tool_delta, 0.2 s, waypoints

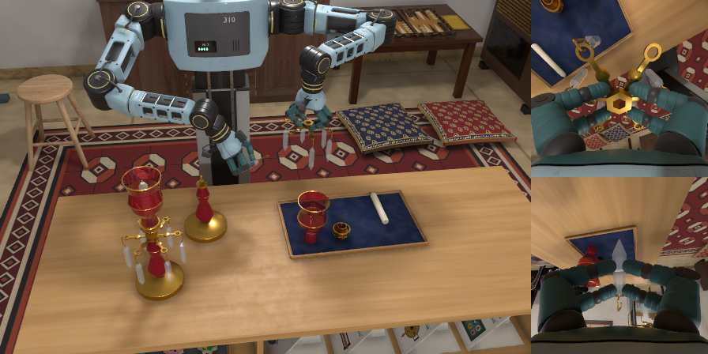R -38 939 1220, 57 82 -3, 5 0 100, 6, tips 19 -11 108, 19 11 108, -19 11 108, -19 -11 108. L 131 855 1309, -4 100 2, -92 -4 39, 21, tips 19 18 109, 19 -19 109, -19 -18 109, -19 18 109. Base. Camera 1118, 0 62 78, 100 -1 0

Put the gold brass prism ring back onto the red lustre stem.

R471515483487452487494t500502499i500497498m500497498r500503498 L500500499500500500486t500490493i501512493m501512491r501488492 B500500500
